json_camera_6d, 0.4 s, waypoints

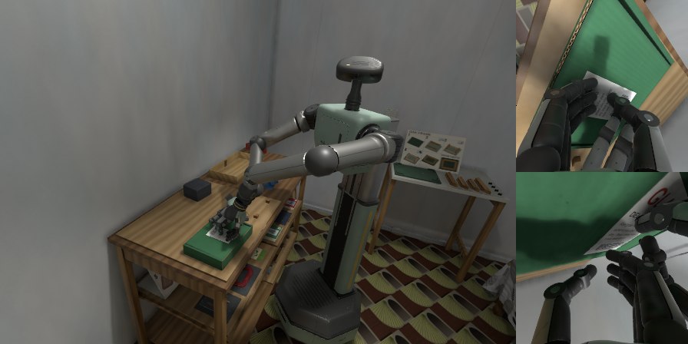R -194 222 1139, -78 61 -15, 30 15 -94, 14, tips 0 -17 145, 23 15 147, 0 15 147, -23 14 147. L -141 265 1092, -43 82 37, -90 -37 -23, 14, tips 0 16 145, 23 -15 147, 0 -15 147, -23 -15 146. Base. Camera 798, 6 -90 -43
{"right": {"position": [-0.194, 0.222, 1.139], "rotation": [0.556, 0.778, 0.294, 0.295, 0.146, -0.944], "gripper": 0.014, "thumb": [0.000, -0.017, 0.145], "index": [0.023, 0.015, 0.147], "middle": [0.000, 0.015, 0.147], "ring": [-0.023, 0.014, 0.147]}, "left": {"position": [-0.141, 0.265, 1.092], "rotation": [0.048, 0.435, -0.899, -0.900, -0.372, -0.227], "gripper": 0.014, "thumb": [0.000, 0.016, 0.145], "index": [0.023, -0.015, 0.147], "middle": [0.000, -0.015, 0.147], "ring": [-0.023, -0.015, 0.146]}, "base": [0.000, 0.000, 0.000]}

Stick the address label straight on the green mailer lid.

{"right": {"position": [-0.215, 0.212, 1.150], "rotation": [0.574, 0.777, 0.258, 0.290, 0.102, -0.952], "gripper": 0.014, "thumb": [0.000, -0.017, 0.145], "index": [0.023, 0.015, 0.147], "middle": [0.000, 0.015, 0.147], "ring": [-0.023, 0.015, 0.147]}, "left": {"position": [-0.139, 0.275, 1.097], "rotation": [0.054, 0.427, -0.903, -0.909, -0.353, -0.221], "gripper": 0.024, "thumb": [0.000, 0.016, 0.145], "index": [0.023, -0.021, 0.149], "middle": [0.000, -0.023, 0.150], "ring": [-0.023, -0.025, 0.150]}, "base": [0.000, 0.000, 0.000]}
